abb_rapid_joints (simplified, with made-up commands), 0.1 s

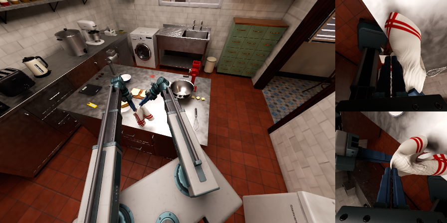R joints 15 67 69 46 -89 -172, 619 -145 271, 21 69 -69, -31 -62 -72, 3. L joints -18 157 158 16 -108 -138, 643 -90 216, -37 -15 -92, 36 -93 0, 2. Torso joints 846. Camera 28 -38 891, 54 -31 -78, -49 -87 0
T_ROB_R: MoveAbsJ [15.1,67.1,69.3,46.4,-88.7,-172.3], v10, fine, tool0;
T_ROB_R: g_MoveTo 2.6;
T_ROB_L: MoveAbsJ [-18.2,157.3,158.1,15.7,-107.8,-138.3], v10, fine, tool0;
T_ROB_L: g_MoveTo 2.4;
Set_torso [846.2];

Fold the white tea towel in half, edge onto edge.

T_ROB_R: MoveAbsJ [15.3,67.3,69.6,46.6,-89.1,-172.4], v20, fine, tool0;
T_ROB_R: g_MoveTo 4.4;
T_ROB_L: MoveAbsJ [-18.2,157.3,158.0,15.3,-107.7,-138.5], v20, fine, tool0;
T_ROB_L: g_MoveTo 0.4;
